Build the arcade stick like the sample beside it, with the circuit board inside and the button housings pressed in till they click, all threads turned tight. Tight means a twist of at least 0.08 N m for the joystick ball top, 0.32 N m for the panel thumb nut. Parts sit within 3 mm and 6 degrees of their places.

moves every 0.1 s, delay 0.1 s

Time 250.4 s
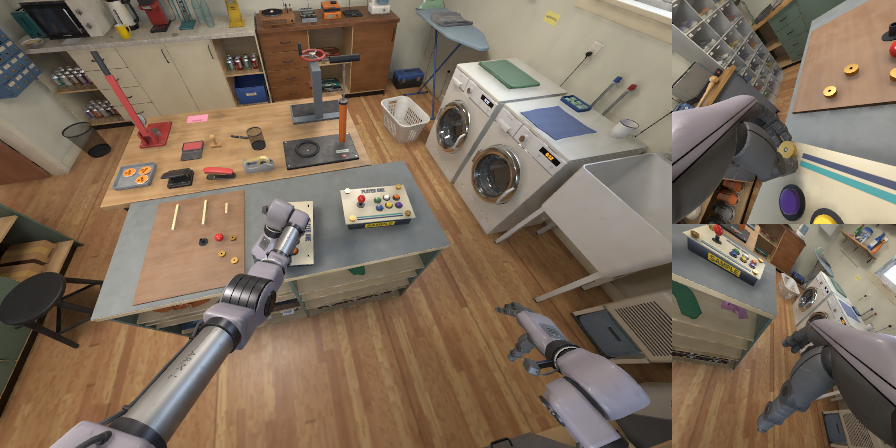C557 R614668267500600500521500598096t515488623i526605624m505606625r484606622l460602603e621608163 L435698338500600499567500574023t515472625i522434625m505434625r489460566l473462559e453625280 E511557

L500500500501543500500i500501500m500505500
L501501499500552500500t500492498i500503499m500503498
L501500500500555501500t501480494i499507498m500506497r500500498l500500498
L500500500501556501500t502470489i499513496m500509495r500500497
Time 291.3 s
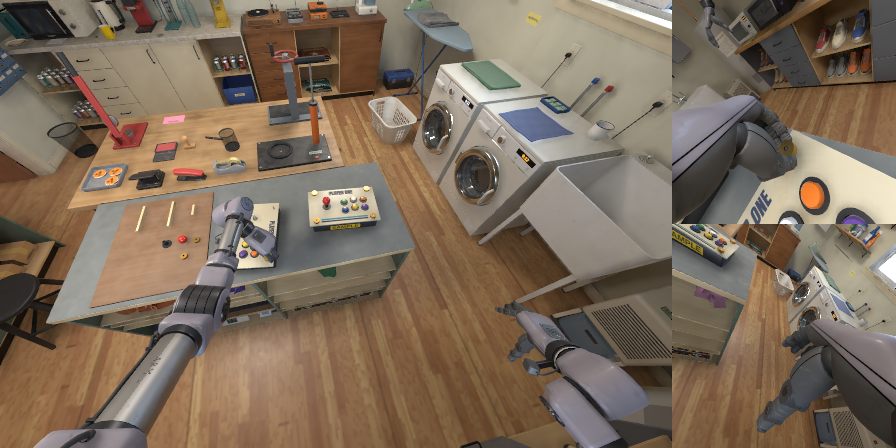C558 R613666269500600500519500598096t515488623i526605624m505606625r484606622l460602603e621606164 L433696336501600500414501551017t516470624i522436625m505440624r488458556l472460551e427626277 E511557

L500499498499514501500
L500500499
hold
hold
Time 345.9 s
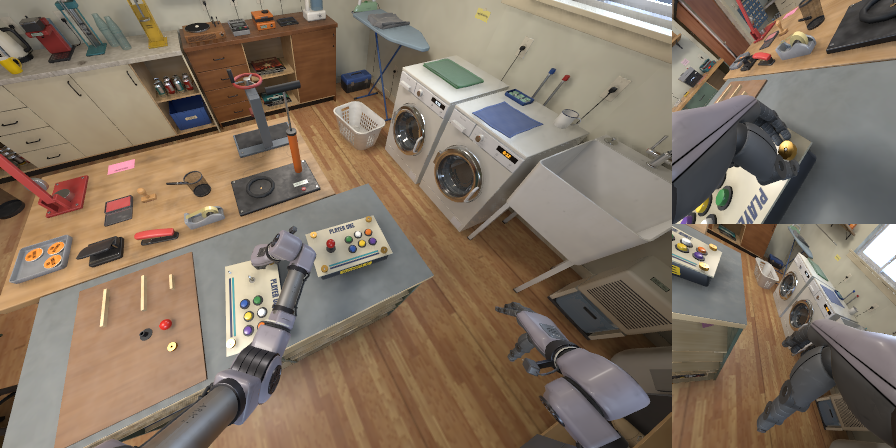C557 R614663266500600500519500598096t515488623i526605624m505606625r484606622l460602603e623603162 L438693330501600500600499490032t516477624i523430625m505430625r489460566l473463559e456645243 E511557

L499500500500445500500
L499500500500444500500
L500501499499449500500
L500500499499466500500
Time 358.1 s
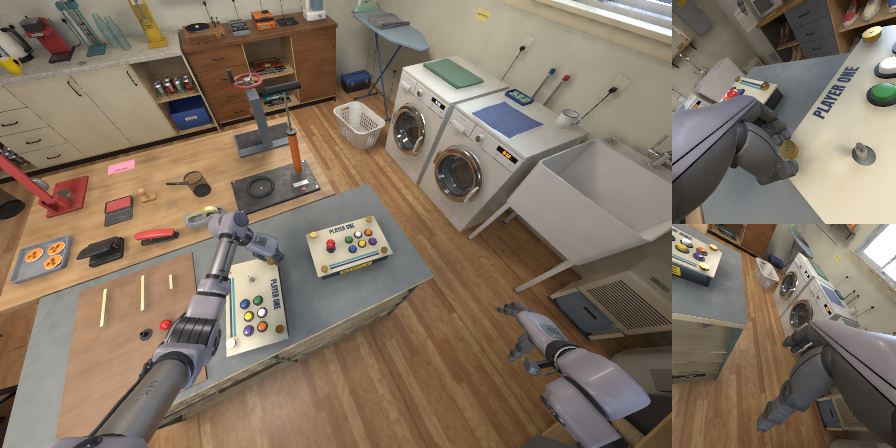C557 R614663267500600500519500598096t515488623i526605624m505606625r484606622l460602603e623603162 L438693330499600500400499505032t514477624i523430626m505430626r489460561l473461554e422637258 E511557

L500500499500446499500m500500499r500500504l500501504
L500500500501447499500l500501504
L501500500501446499500
L500501500501446500500
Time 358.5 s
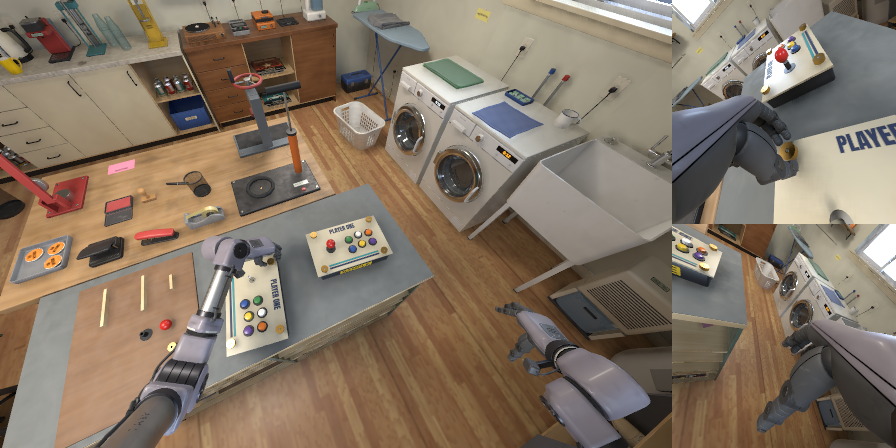C557 R614663266500600500519500598096t515488623i526605624m505606625r484606622l460602603e623603162 L438693330500600499432500426031t515476624i523430626m505430625r489460566l473462559e418647234 E511557

L500501500501446500500
L500500501500445501500
L500500500500445501500
L500501501500447501500
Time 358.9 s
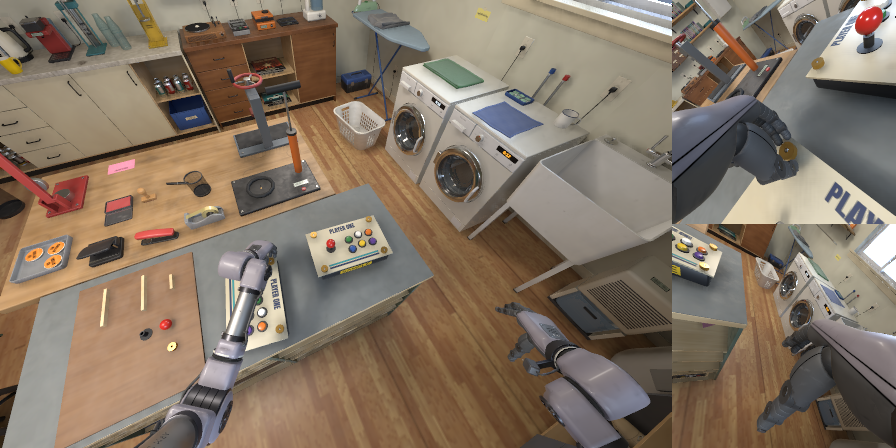C557 R614663266500600500519500598096t515488623i526605624m505606625r484606622l460602603e623603162 L438693330501600499493499400031t515476624i523430626m505430625r489460566l473462560e430652226 E511557

L500501500500445501500
L501500501500446501500
L501500501500446501500
L500500501500446502500
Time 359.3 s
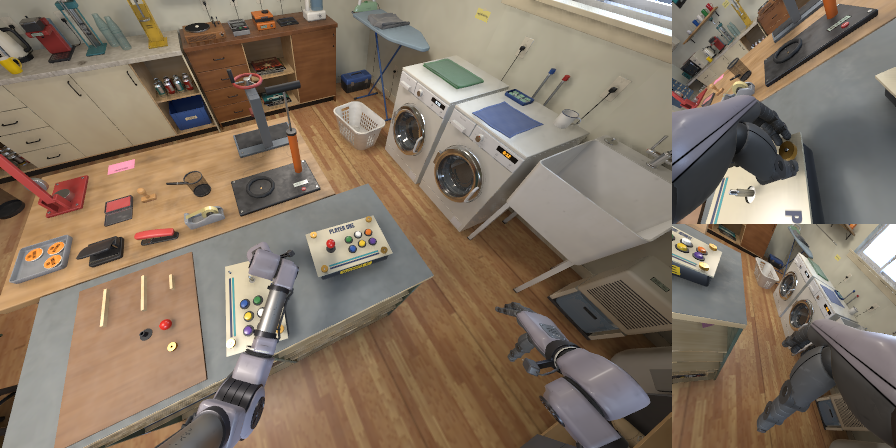C557 R614663266500600500519500598096t515488623i526605624m505606625r484606622l460602603e623603162 L438693330502600500573499431031t515476624i523430626m505430625r489460566l473462560e451650231 E511557

L500500501499446502500
L501500501499446501500
L500499501499446501500
L500500500499446500500
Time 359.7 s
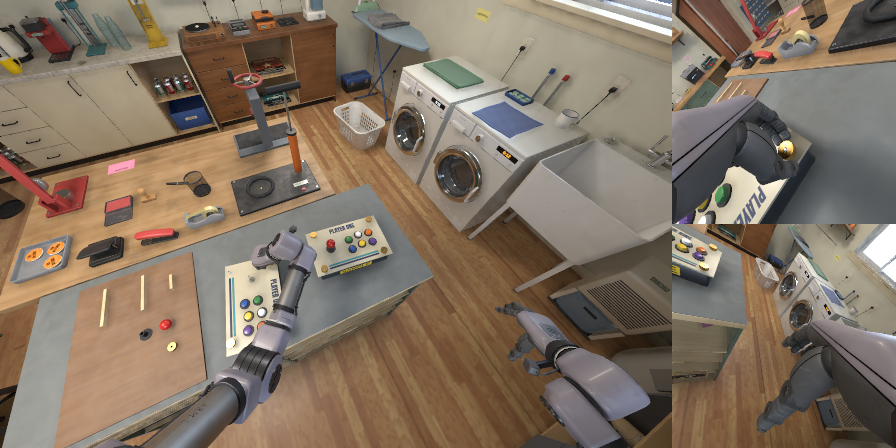C557 R614663266500600500519500598096t515488623i526605624m505606625r484606622l460602603e623603162 L438693330501600501600499492031t515476624i523430626m505430625r489460566l473462560e456645244 E511557

L499499501499447501500
L499499500500447504500
L500499500501449507500
L501499499500467506500
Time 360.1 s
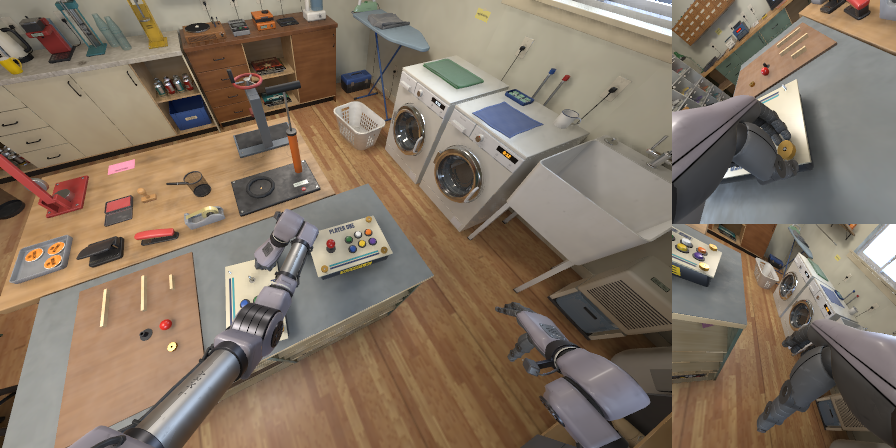C557 R614663267500600500519500598096t515488623i526605624m505606625r484606622l460602603e623603162 L438693330497600502577501564031t515476624i523430625m505430625r489460566l473462560e457632264 E511557

L500498499500487503500
hold
hold
hold
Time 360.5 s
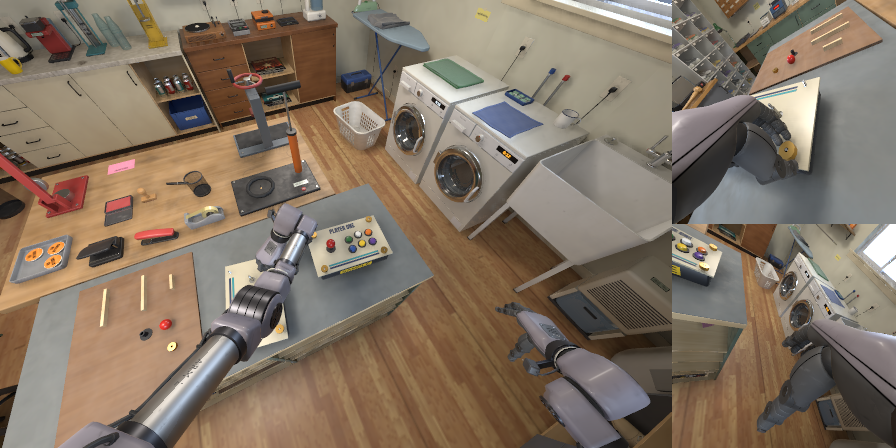C557 R614663266500600500519500598096t515488623i526605624m505606625r484606622l460602603e623603162 L438693330492600501563504578031t515476624i523430625m505430625r489460566l473462560e457625272 E511557

hold
L500500501
hold
L500500501
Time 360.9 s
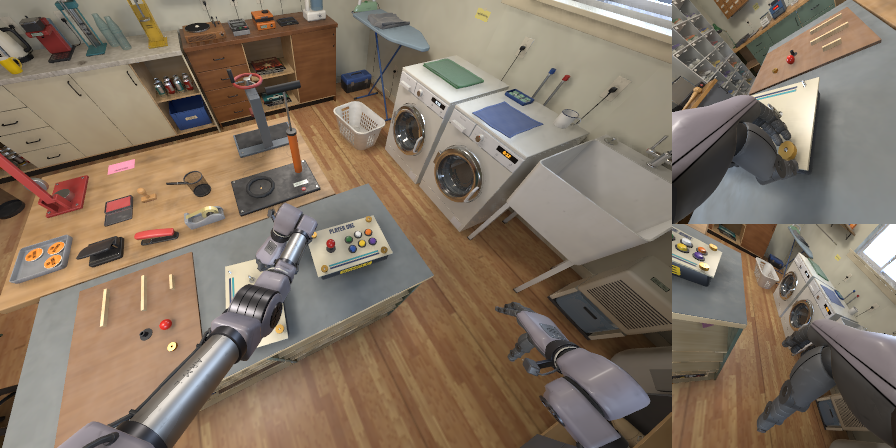C557 R614663267500600500519500598096t515488623i526605624m505606625r484606622l460602603e623603162 L438693330492600501563504578031t515476624i523430625m505430625r489460566l473462560e457624272 E511557

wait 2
L500500500500501500500t500498500i500502500m500501500
L500500500500503500500t500495500i499505500m500504500
L501500500500504500500i499505500
L501500500500507500500t500496500i499506500m500504500
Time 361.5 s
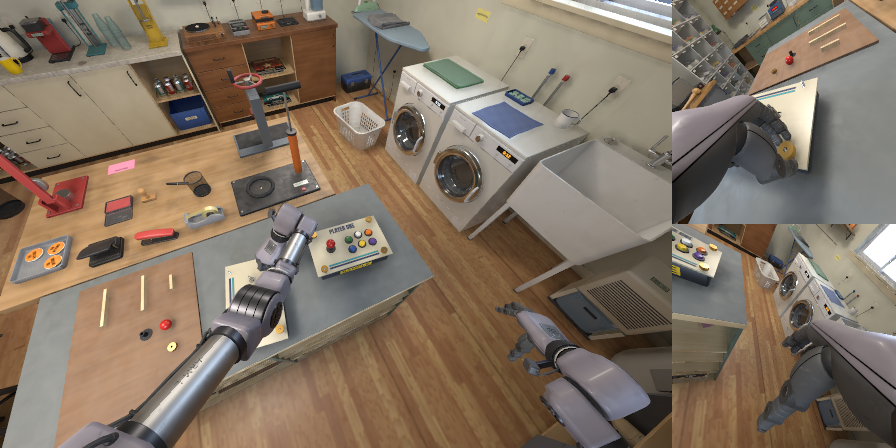C557 R614663267500600500519500598096t515488623i526605624m505606625r484606622l460602603e623603162 L438693330493600501564504576028t515474624i522432626m505431625r489460566l473462560e457625272 E511557

L500500500500522499500t500496500i500501500m500504500
L500501500500538500500t500496500m500499500
L500501499500546500500t500496500
L500500499500547501500t502482494i499512497m500509497r500500499l500500499
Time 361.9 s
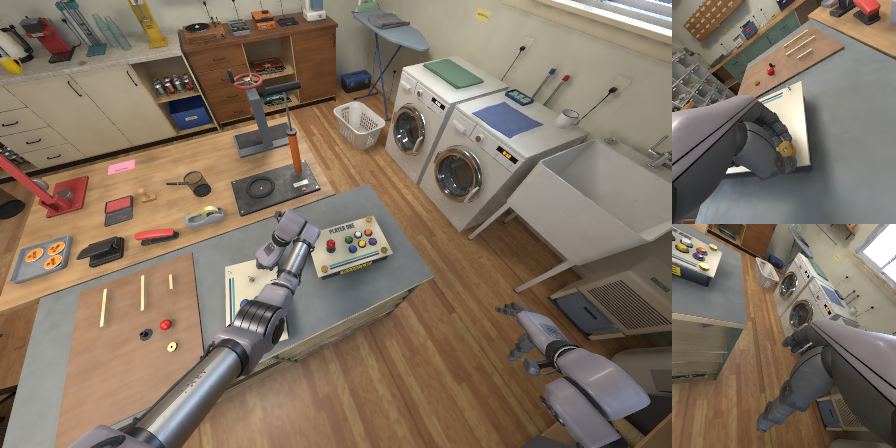C557 R614663266500600500519500598096t515488623i526605624m505606625r484606622l460602603e623603162 L438693330494600503584503554021t515470625i522435626m505434625r489460566l473462560e458633263 E511557

L499500499500547501500t504465483i498522492m500520491r500500497l500500497
L500500499500548501500t507453471i498528488m500526487
L499500499501548500500t506454471r500500497
L499499499501547500500t506454471i498527488m500525487r500500497l500500498
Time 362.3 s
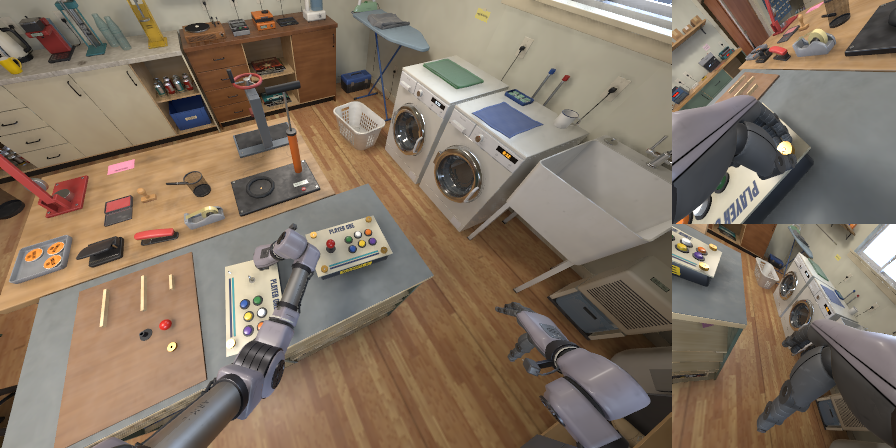C557 R614663267500600500519500598096t515488623i526605624m505606625r484606622l460602603e623603162 L439693331497600506599503488016t516467624i522437625m505435625r489460563l473462557e457645243 E511557

L498499499501547501500l500500498
L498499499501546501500r500500497l500500498
L497499500501536500500r500499497l500500498
L497499501501526500500
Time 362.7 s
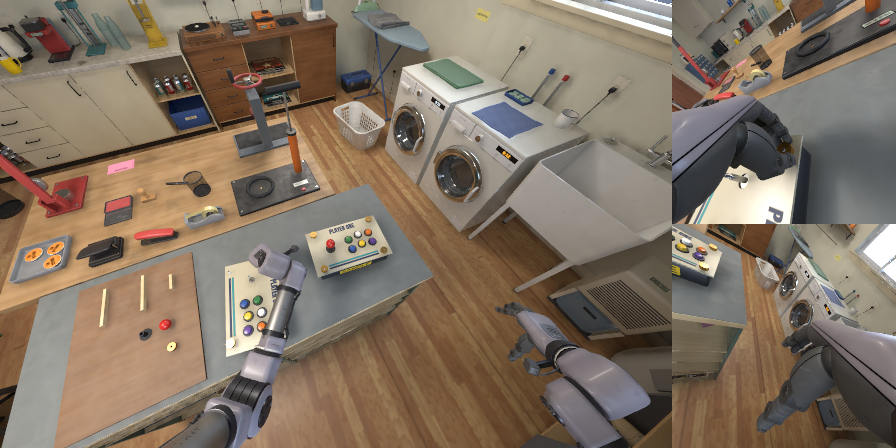C557 R615663266500600500519500598096t515488623i526605624m505606625r484606622l460602603e623603162 L439693330502600506570504429015t515467624i522438625m505435625r489460560l473462555e450651228 E511557

L497499501501520500500r500499498l500499498
L497499501500519500500
L497499501500519500500
L497499501501519500500r500499499l500499498
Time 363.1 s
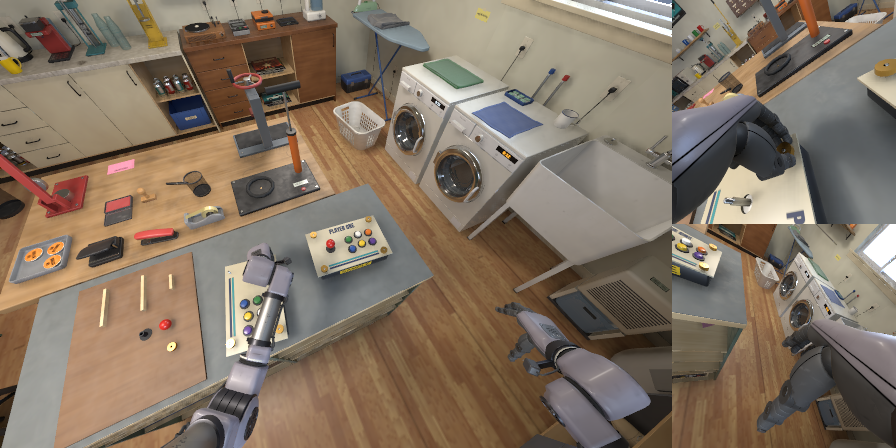C557 R615663266500600500519500598096t515488623i526605624m505606625r484606622l460602603e623603162 L439693330504600505540503408015t514468624i522439625m505436625r488459557l473461553e442653223 E511557

L497498501501519500500
L497498502500519500500
L497499502500519500500
L497499502501520500500
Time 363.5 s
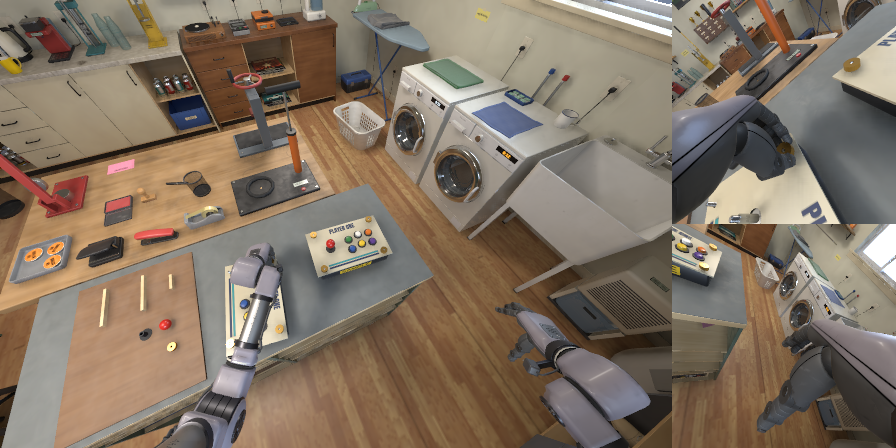C557 R615663266500600500519500598096t515488623i526605624m505606625r484606622l460602603e623603162 L439693330506600505517504402015t514468624i522439625m505436625r488458556l472460551e437653223 E511557

L497498503501519500500
L498498503500519500500
L498498503500519500500
L497498503501519500500
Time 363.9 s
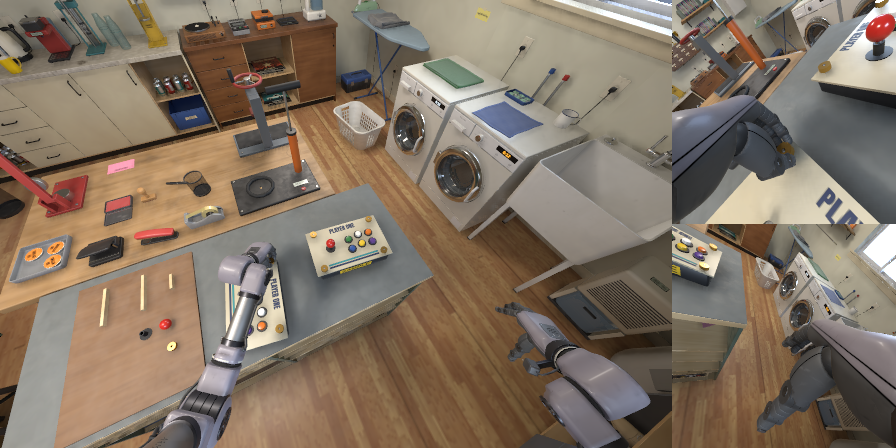C557 R614663266500600500519500598096t515488623i526605624m505606625r484606622l460602603e623603162 L439693329507600503489504401015t514468624i522439625m505436625r488458556l472460551e429652224 E511557

L498498503501519500500
L498498504501519500500
L498498504500519500500
L498498504500519500500
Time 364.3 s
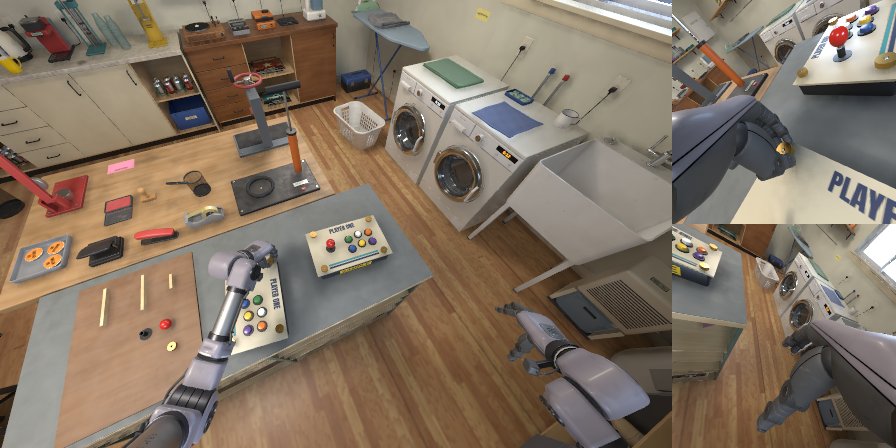C557 R614663266500600500519500598096t515488623i526605624m505606625r484606622l460602603e623603162 L439693329507600501462504407015t514468624i522439625m505436624r488458556l472460551e422650226 E511557

L498498504501520500500
L498498504501520499500
L499498505500519499500
L499498505500519500500
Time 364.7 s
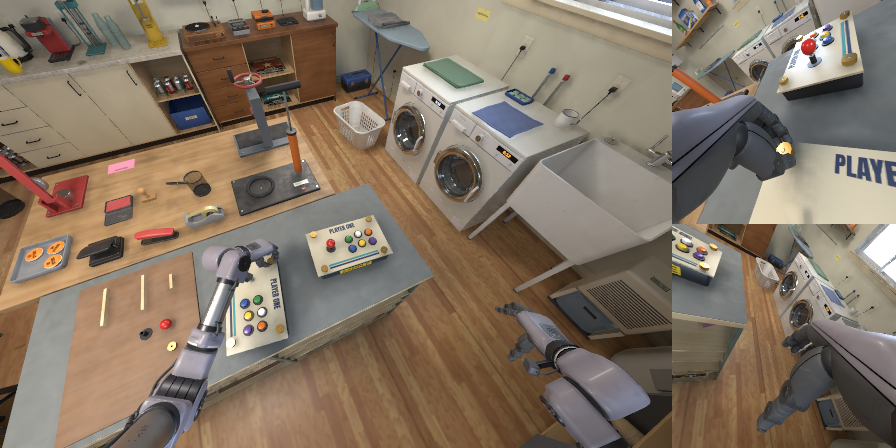C557 R614663266500600500519500598096t515488623i526605624m505606625r484606622l460602603e623603162 L439693329507600499438504421015t514468624i522439625m505436624r488458556l472460551e416647231 E511557

L499498505501519500500
L499498505501519499500
L499498505501519499500t508452470i498524489m500523488r500499499l500499500
L500498505500519500500
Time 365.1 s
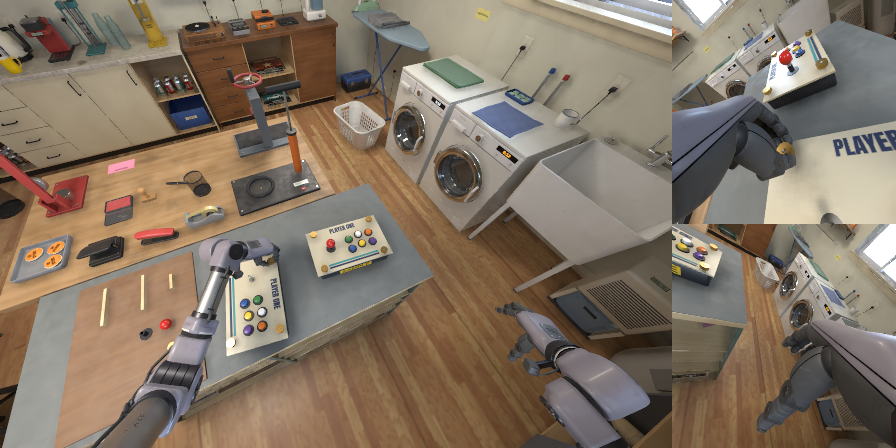C557 R614663266500600500519500598096t515488623i526605624m505606625r484606622l460602603e623603162 L438693329507600497419504441015t515468624i522439625m505437624r488458556l472460551e413645238 E511557

L500498505500519500500
L501498505501519499500
L501499504501520499500
L501499504500520500500
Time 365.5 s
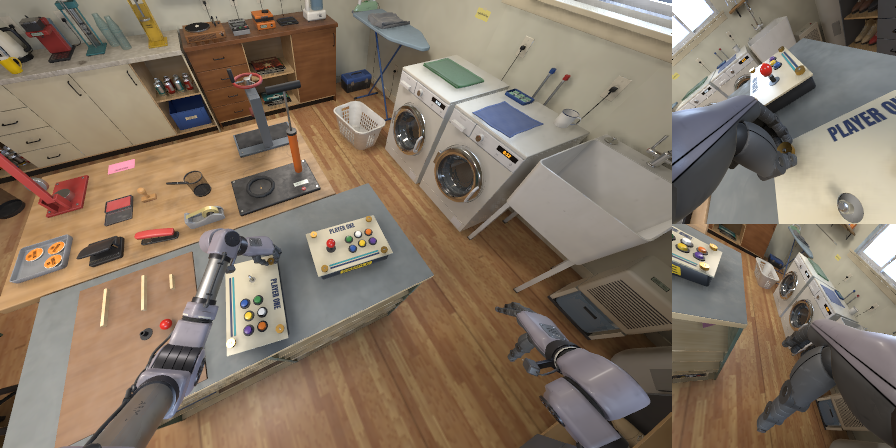C557 R614663266500600500519500598096t515488623i526605624m505606625r484606622l460602603e623603162 L438693329506600496406504465015t517468624i522439625m505437624r488457555l472460551e414642246 E511557

L501498504500519500500
L501499504500519499500
L501499504500519500500t503453471i498526488m500522489
L502499504500520500500
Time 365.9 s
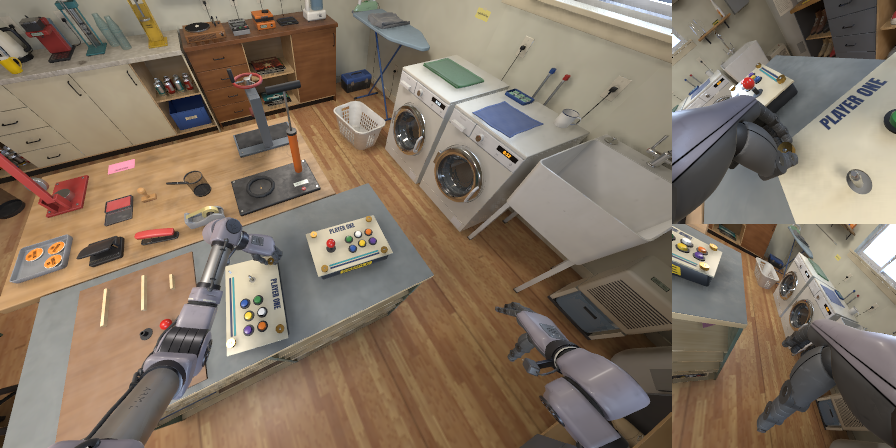C557 R614663266500600500519500598096t515488623i526605624m505606625r484606622l460602603e623603162 L438693329505600494400504495015t519468624i522438625m505437624r488457555l472460551e419637257 E511557

L502499503501520500500
L502499503501519500500
L502499503500520500500
L502499503500519500500
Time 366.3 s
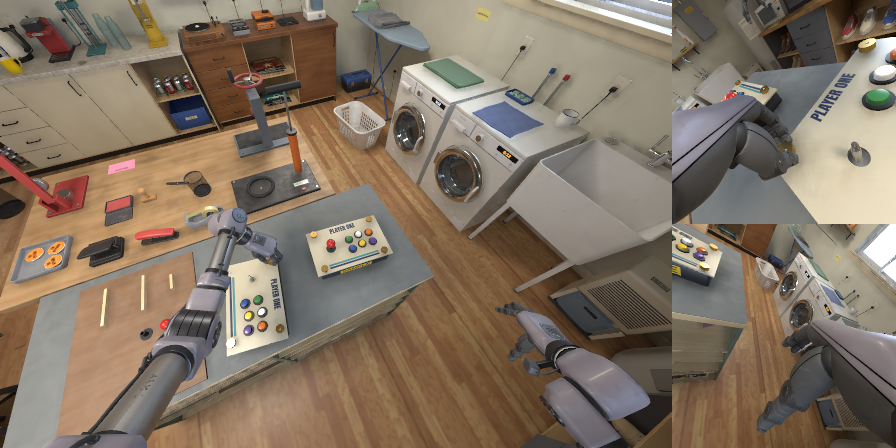C557 R614663266500600500519500598096t515488623i526605624m505606625r484606622l460602603e623603162 L438693329502600493403504522015t519468624i522438625m505437624r488457555l472460551e424632265 E511557

L502499503500515500500
L502499503500510500500t499453471m500521489
L502499503500508500500
L502499503500507499500
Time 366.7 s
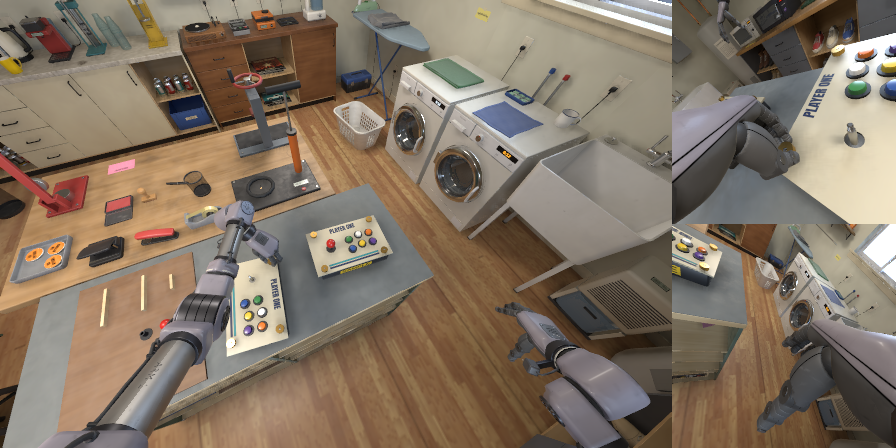C557 R614663266500600500519500598096t515488623i526605624m505606625r484606622l460602603e623603162 L438693330501600493408504539014t521467624i522438625m505438624r488457555l472460551e427628269 E511557

L502499503500507500500
L502499502501507500500t497454471
L502499502501507500500
L502499503500507500500
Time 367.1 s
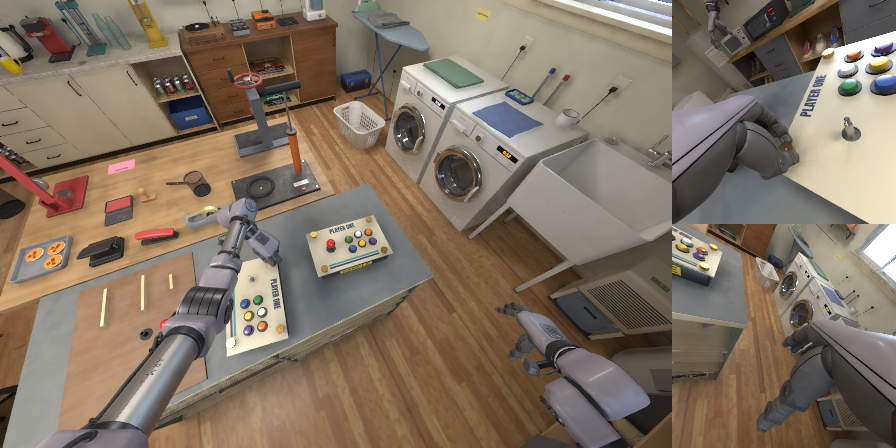C557 R614663266500600500519500598096t515488623i526605624m505606625r484606622l460602603e623603162 L438693330501600493412504547014t521467624i522438625m505438624r488457555l472460551e429626272 E511557

L503499503500508500500
L503499502501508500500
L503499502501507499500t496454471
L503499502500507499500
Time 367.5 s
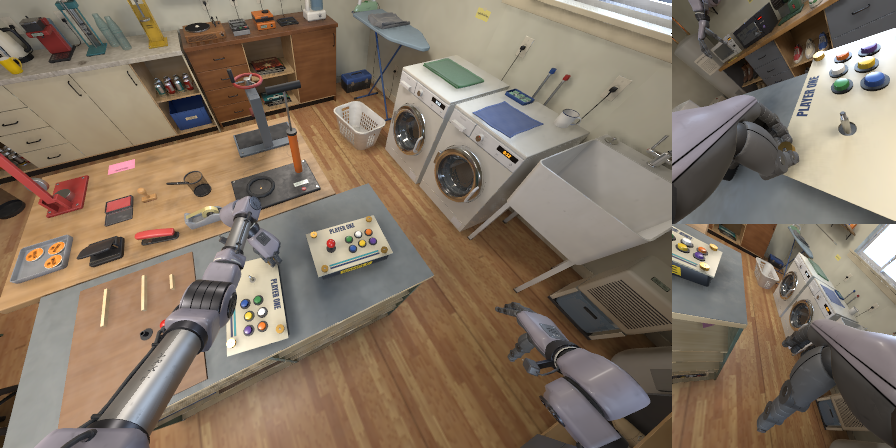C557 R614663266500600500519500598096t515488623i526605624m505606625r484606622l460602603e623603162 L438693330500600493416504555014t520467623i522438625m505437624r488457555l472460551e431623275 E511557

L503499503500508500500
L501500501500499500500
Lt496455472m500523489
hold
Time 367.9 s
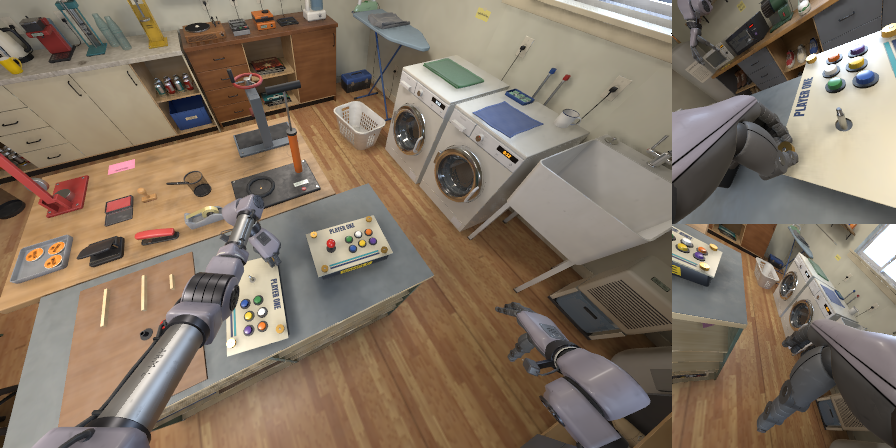C557 R614663266500600500519500598096t515488623i526605624m505606625r484606622l460602603e623603162 L437693330500600492419504558014t519466623i522438625m505436625r488457555l472460551e433621277 E511557

Lt497456472i498525488m500526487
hold
L501500501500500500500
hold
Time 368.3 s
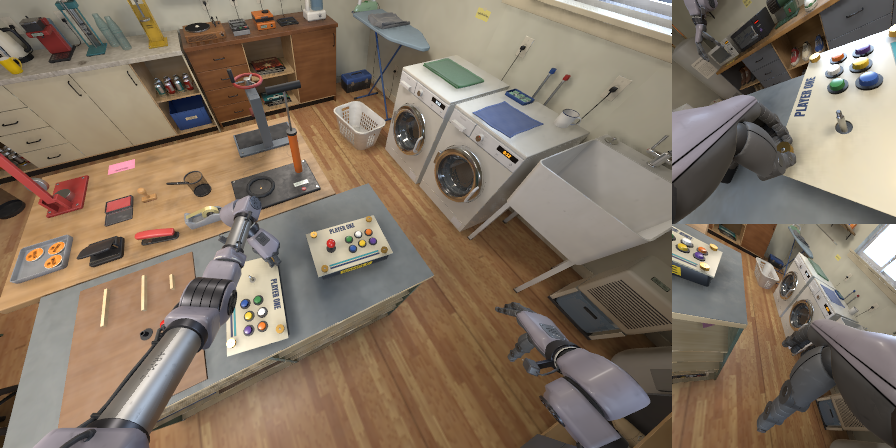C557 R614663266500600500519500598096t515488623i526605624m505606625r484606622l460602603e623603162 L437693329500600492417505556015t516466623i522439625m505434625r488457555l472460551e432622276 E511557

hold
hold
Lt501458475i498523489m500526487
L503500502t498478491i499511496m500514495
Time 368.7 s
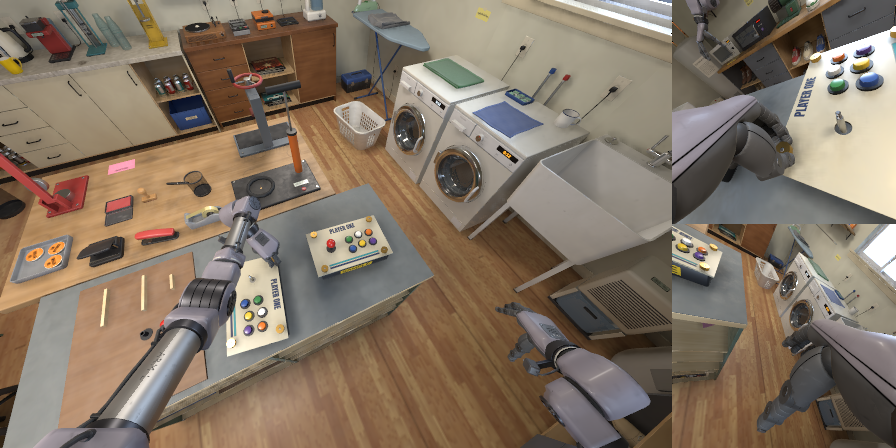C557 R614663266500600500519500598096t515488623i526605624m505606625r484606622l460602603e623603162 L437693329500600492417505555014t514466623i522439625m505434625r488457555l472460551e431622276 E511557

L504499502501502500500t500501500i500500501m500501500
Li500499500m500499500
L503500502501502500500
Lt498499499i500500499m500499500
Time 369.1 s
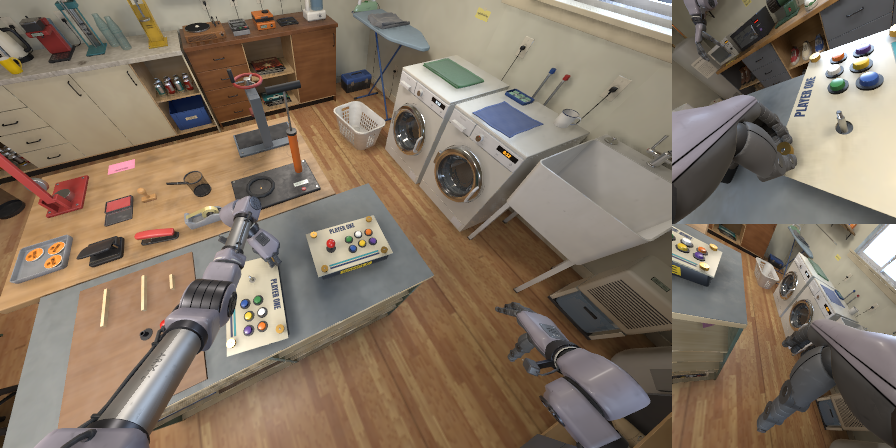C557 R614663266500600500519500598096t515488623i526605624m505606625r484606622l460602603e623603162 L437693329500600492418504556019t516469624i522437626m505432626r488457555l472460551e431623275 E511557

Lt498500500i500499500m500499500
Lt498505500i500495500m500495500r500501501l500500501
L503499502500500499500t498509500i501492500m500492500r500502505l500501504
Lt498509501i501492500r500503506l501503505
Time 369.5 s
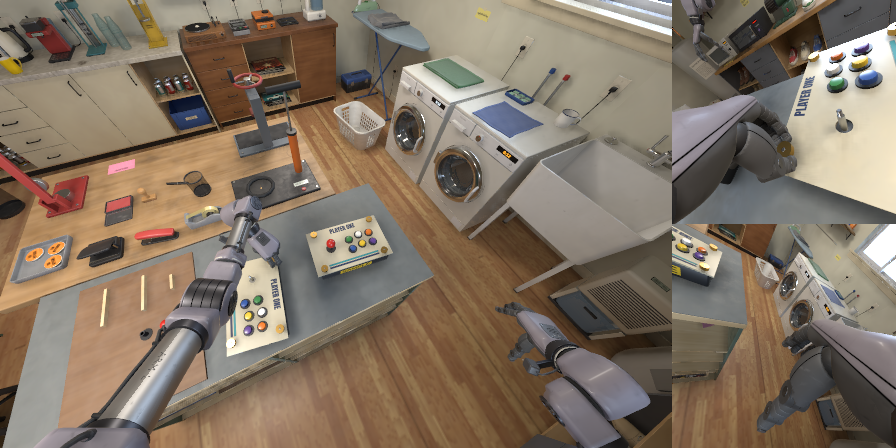C557 R615663267500600500519500598096t515488623i526605624m505606625r484606622l460602603e623603162 L438693330500600493418504557028t514473624i522432625m505428625r488458557l472460552e432622276 E511557

L500500500t500505501i500496500m500498500r500502508l501502506
Lt501501501i500499500m500502500
Li500502500m500504500r500500504l500500503
Lt501498500m500501500r500500502l500500502
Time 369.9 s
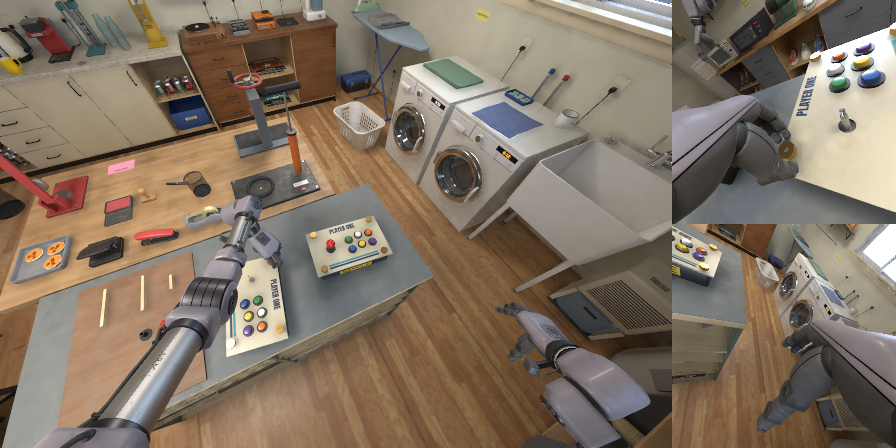C557 R614663267500600500519500598096t515488623i526605624m505606625r484606622l460602603e623603162 L438693330500600493418504557035t514477624i523428625m505426625r489460564l473462558e432622276 E511557

Li500502500m500504500
Lt501496500m500502500
Lt501490498i500504499m500505499r500500498l500500499
Lt501500500i500501500m500501500r500500501l500501500
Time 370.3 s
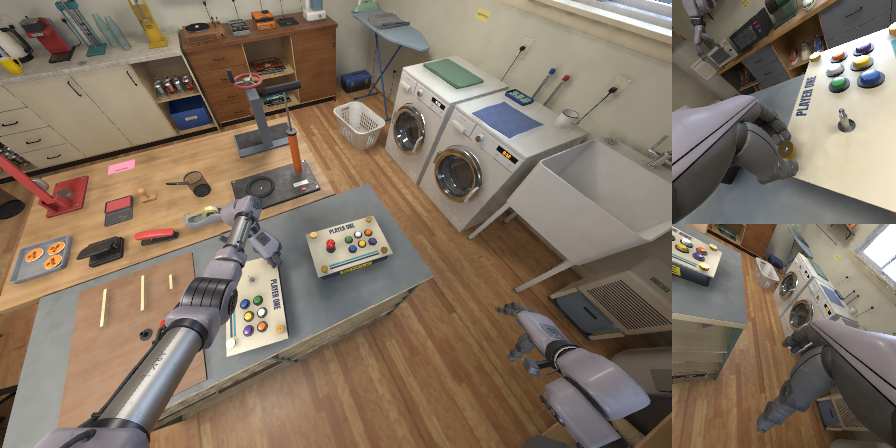C557 R614663267500600500519500598096t515488623i526605624m505606625r484606622l460602603e623603162 L438693330500600493418504557030t515475624i522430625m505430625r489460566l473462559e432622276 E511557

Lr500500501
Lt500505501i500498501r500500501l500500501
hold
Lt499503500
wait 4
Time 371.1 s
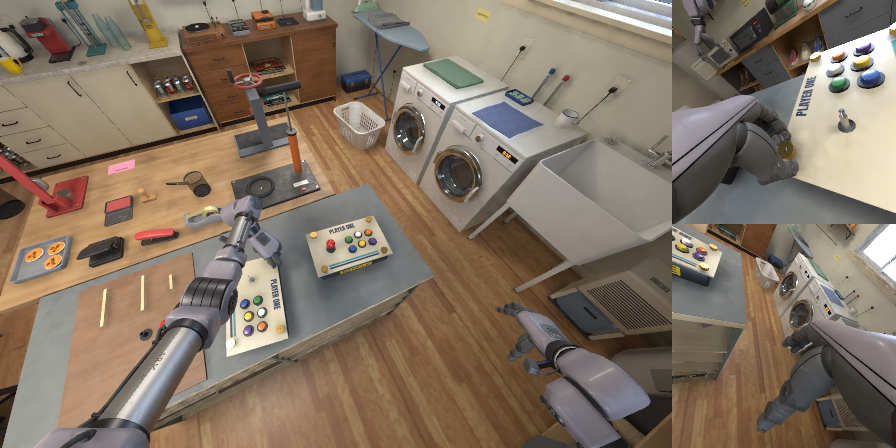C557 R614663266500600500519500598096t515488623i526605624m505606625r484606622l460602603e623603162 L438693330500600493418505557031t515476624i522430626m505431625r489460566l473462560e432622276 E511557

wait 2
L500500499
Lt500501501
Lt500500501
Lt500499500
hold
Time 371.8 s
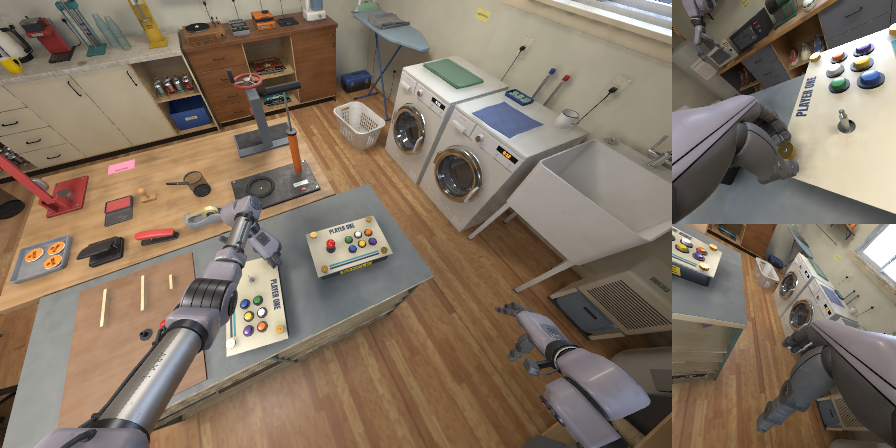C557 R614663267500600500519500598096t515488623i526605624m505606625r484606622l460602603e623603162 L438693330500600493418504557031t515477625i522430626m505431625r489460566l473462560e432622276 E511557

L500494500t500501500i500499500m500499500
L500481500t500501500
L496472497500495501500m500499500
L489469491500485501500
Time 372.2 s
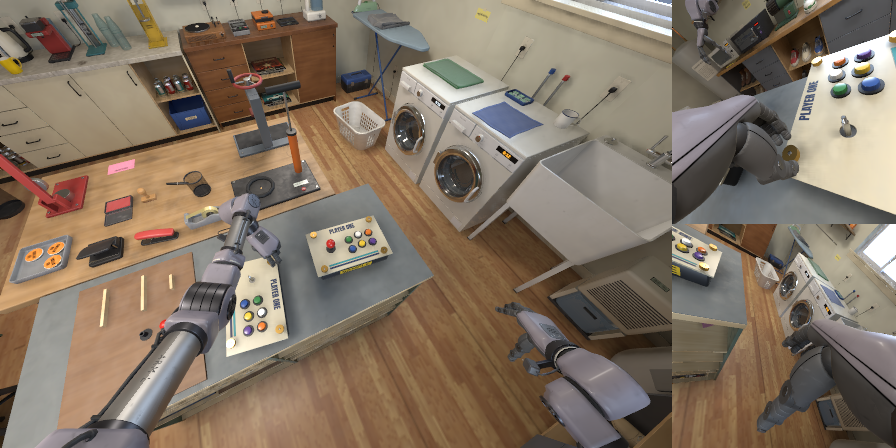C557 R614663267500600500519500598096t515488623i526605624m505606625r484606622l460602603e623603162 L438688330500600493418504557032t515477625i523430626m505430625r489460566l473462560e431624274 E511557

L484475484500475501500
L480485480500469502500
L478493478500465502500
L477499477500462501500
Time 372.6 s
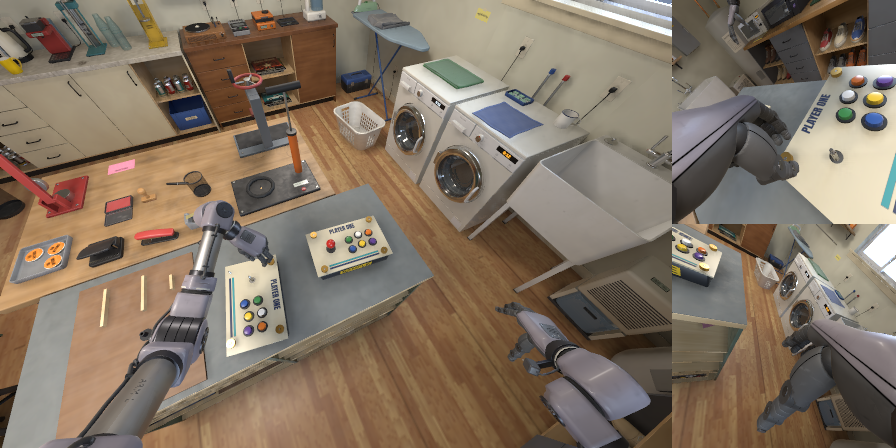C557 R614663267500600500519500598096t515488623i526605624m505606625r484606622l460602603e623603162 L429679322499600494401500517033t515477625i523429626m505429625r489460566l473462560e409636253 E511557

L477502477500462501500
L477504477501462501500
L477504478501463501500
L477504478501463501500
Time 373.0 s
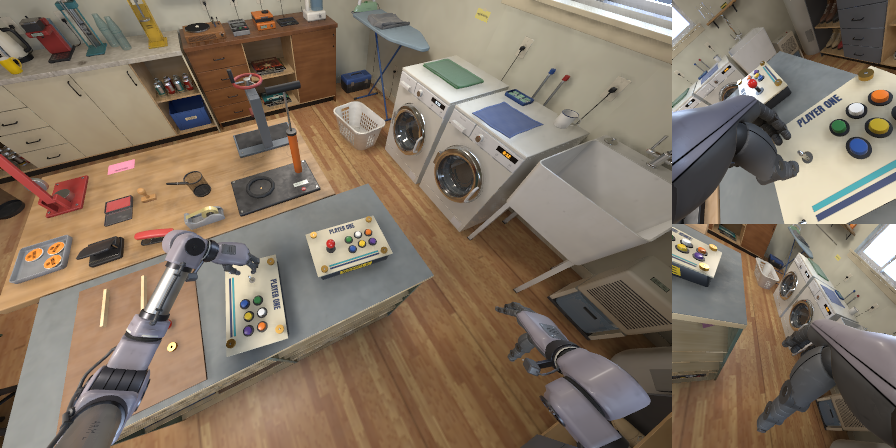C557 R614663266500600500519500598096t515488623i526605624m505606625r484606622l460602603e623603162 L420680312499600494407497463033t515477625i523429626m505429625r489460566l473462560e386632229 E511557

L477504479501463501500
L478505478501463501500
L477505478501463502500
L478504478501463502500
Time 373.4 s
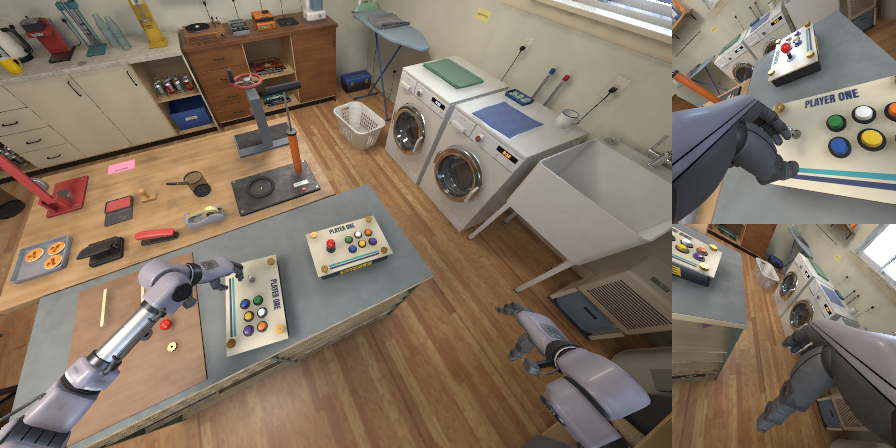C557 R614663267500600500519500598096t515488623i526605624m505606625r484606622l460602603e623603162 L411682304500600495434496425033t515477625i523429626m505429625r489460566l473462560e373622215 E511557

L479504479501464501500
L479504479501464501500
L478504478501463501500
L477504478501462501500
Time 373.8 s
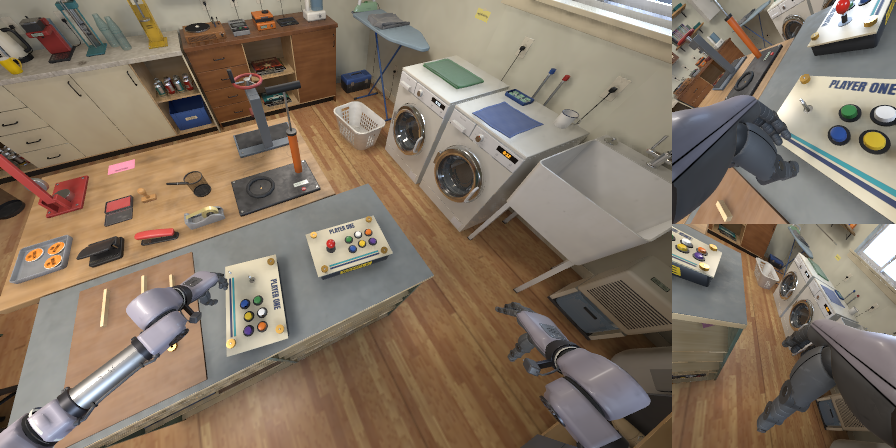C557 R614663266500600500519500598096t515488623i526605624m505606625r484606622l460602603e623603162 L402683295500600496481496402033t515477625i523429626m505429625r489460566l473462560e367613202 E511557

L476505478501462501500
L476505479501462502500
L477504479501462502500
L477504479500463501500
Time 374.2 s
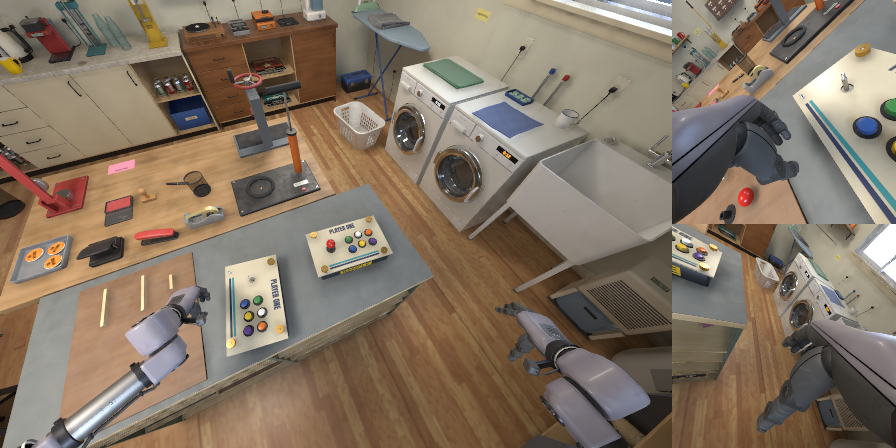C557 R614663266500600500519500598096t515488623i526605624m505606625r484606622l460602603e623603162 L393685286500600497535497406033t515477625i523429626m505429625r489460566l473462560e368613193 E511557

L476505479500463501500
L476505478500462501500
L478505478500462501500
L477504479500463501500
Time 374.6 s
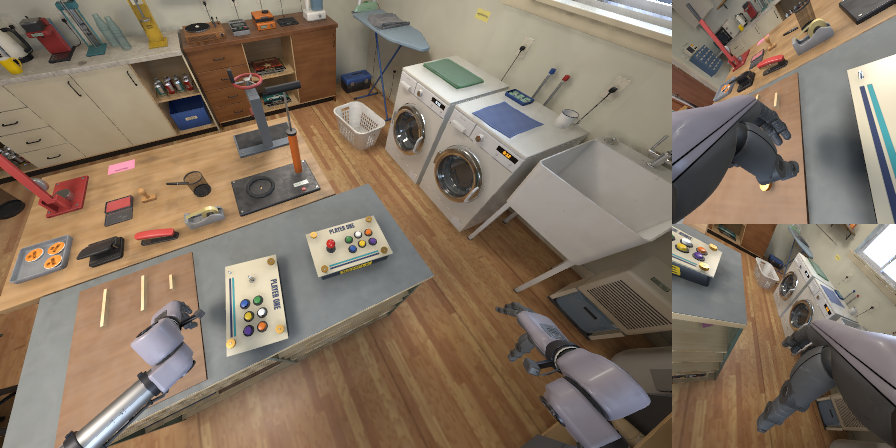C557 R614663266500600500519500598096t515488623i526605624m505606625r484606622l460602603e623603162 L382687276501600499582499443033t515477625i523429626m505429625r489460566l473462560e374619187 E511557

L477504479500463501500
L476505478500463501500
L477507478499463501500
L476509479499462500500
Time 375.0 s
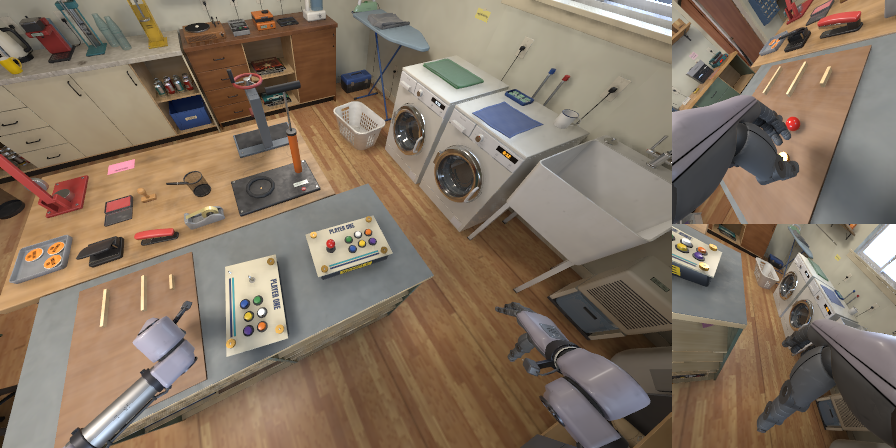C557 R614663266500600500519500598096t515488623i526605624m505606625r484606622l460602603e623603162 L372689266500600500600500493033t515477625i523429626m505429625r489460566l473462560e374620188 E511557

L479512481500466500500
L484517486500475500500
L492518491499485500500
L497511497499493500500
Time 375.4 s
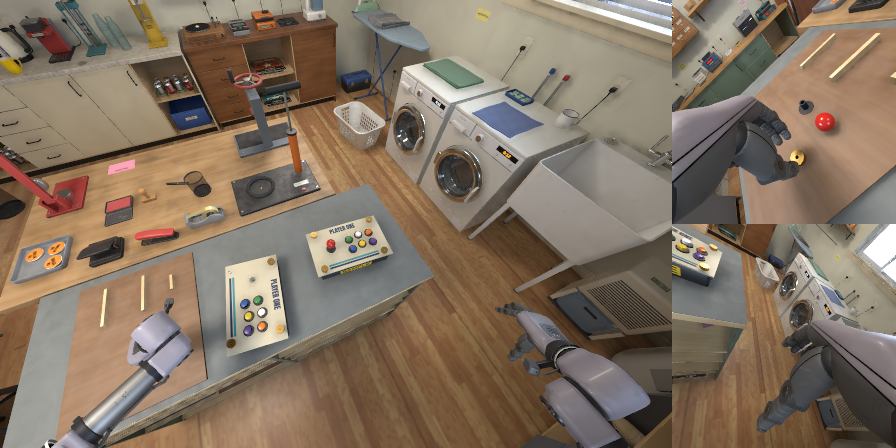C557 R614663266500600500519500598096t515488623i526605624m505606625r484606622l460602603e623603162 L366695261500600500596500528033t515477625i523429626m505429625r489460566l473462560e373620191 E511557

L499503499
hold
hold
L500509499
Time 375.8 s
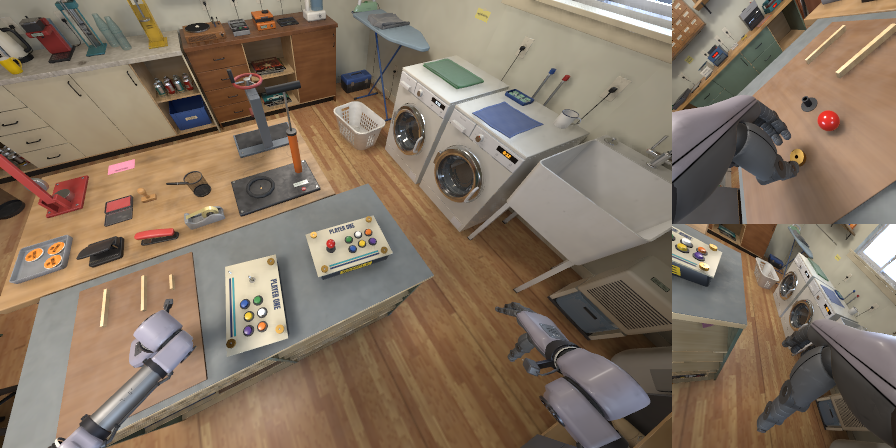C557 R614663266500600500519500598096t515488623i526605624m505606625r484606622l460602603e623603162 L365696260500600500595500531033t515477625i523429626m505429625r489460566l473462560e376623191 E511557

L500517499
L501520498
L500516500
L499511500
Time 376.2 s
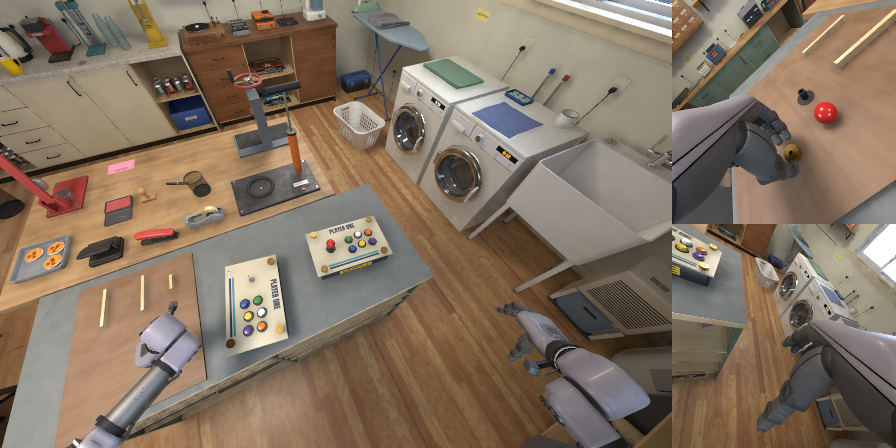C557 R614663267500600500519500598096t515488623i526605624m505606625r484606622l460602603e623603162 L365703259500600499595500531033t515477625i523429626m505429625r489460566l473462560e381628190 E511557

L500507500
hold
hold
L500500500
